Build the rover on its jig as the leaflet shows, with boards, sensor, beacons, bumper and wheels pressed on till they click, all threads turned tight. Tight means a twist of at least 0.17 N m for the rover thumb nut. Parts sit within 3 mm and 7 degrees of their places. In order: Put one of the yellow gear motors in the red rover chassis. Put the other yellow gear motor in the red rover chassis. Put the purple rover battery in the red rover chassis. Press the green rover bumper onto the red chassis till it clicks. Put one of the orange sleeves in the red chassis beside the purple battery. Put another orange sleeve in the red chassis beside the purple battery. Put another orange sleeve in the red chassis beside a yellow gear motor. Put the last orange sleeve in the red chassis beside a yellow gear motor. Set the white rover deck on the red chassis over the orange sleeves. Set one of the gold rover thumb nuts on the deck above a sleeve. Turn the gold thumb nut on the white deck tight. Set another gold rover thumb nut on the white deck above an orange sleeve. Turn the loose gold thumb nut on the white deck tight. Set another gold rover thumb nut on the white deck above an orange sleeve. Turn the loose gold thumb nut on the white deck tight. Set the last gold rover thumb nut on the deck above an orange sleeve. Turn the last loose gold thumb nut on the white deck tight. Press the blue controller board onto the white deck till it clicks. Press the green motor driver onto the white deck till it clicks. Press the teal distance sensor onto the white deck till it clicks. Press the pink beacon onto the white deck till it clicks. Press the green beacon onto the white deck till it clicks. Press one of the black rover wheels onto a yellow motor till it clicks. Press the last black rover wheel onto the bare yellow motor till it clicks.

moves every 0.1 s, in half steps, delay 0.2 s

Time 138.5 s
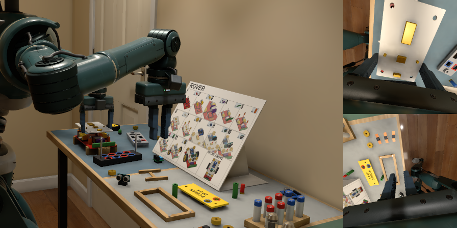C512 R497570496500600500417500444020e452534438 L438606641500600500587500548093e380538687

L501514498
L501508498
L500508500
L500510500
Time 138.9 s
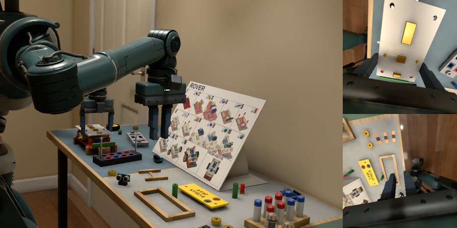C512 R497571496500600500417500444020e452534438 L438608641500600500587500549093e381539687

hold
hold
hold
L500504500
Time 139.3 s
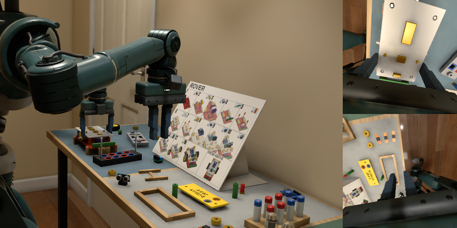C512 R497571496500600500417500444020e452534438 L438610641500600499587500549093e381540687

L500510500
hold
hold
hold
L500500500500498500514
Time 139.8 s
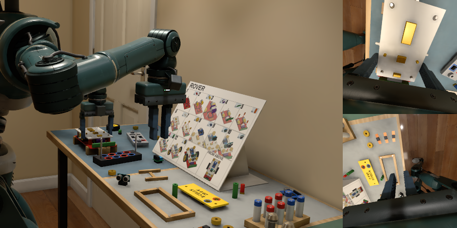C512 R497571496500600500417500444020e452534438 L438611641500600500587500549093e381540687

hold
hold
hold
L500490500
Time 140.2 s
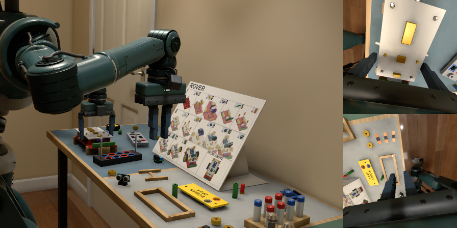C512 R497571496500600500417500444020e452534438 L438611641500600500587500549107e381540687

L500474500
L500464500
L500462500
L500472500
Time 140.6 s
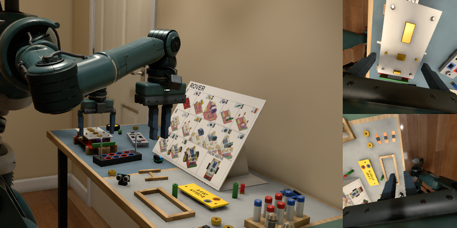C512 R497571496500600500417500444020e452534438 L438608641500600500587500549107e381539687

L500488500
hold
hold
L518488512497490497460
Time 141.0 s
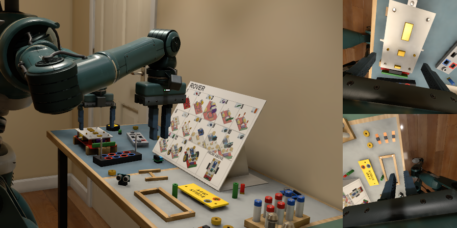C512 R497571495500600500417500444020e452534438 L438603641500600500587500549107e380537687

L541478525492478494460
L570482544488460490460
L593494557484448485500
L604500566482440481500e515504497
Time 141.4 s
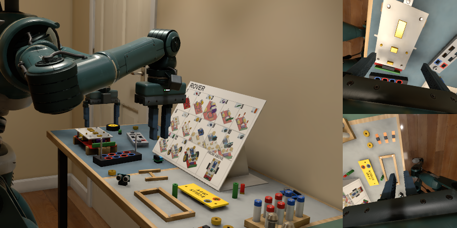C512 R497571495500600500417500444020e452534438 L444600645503600496581500559107e380536687

L607498568485438477500
L610496571489438476460
L612498572490440474460
L610498573493440474463
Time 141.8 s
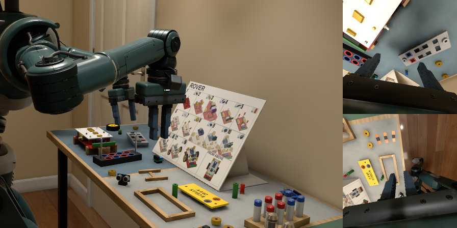C512 R497571496500600500417500444020e452534438 L466600659520597489547500588084e383537687

L609498575496438473500
L606496575500438472500
L608498577503438471500e560510476
L605504577507436472500e572510468
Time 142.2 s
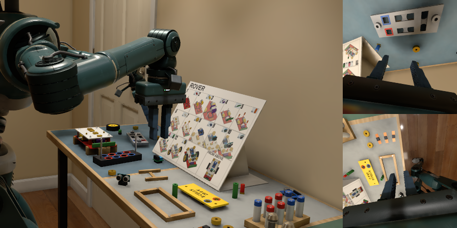C512 R497570496500600500417500444020e452534438 L490599675541591499504500600048e392541684

L599516575509436473500
L577546557508452481500
L553570540507472488500
L528570520505488494500
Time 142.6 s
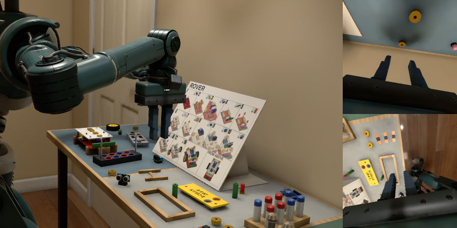C512 R497571495500600500417500444020e452534438 L511602691552582524459500591042e406544677

L511556506503496497500
L503532500
L500512500
hold
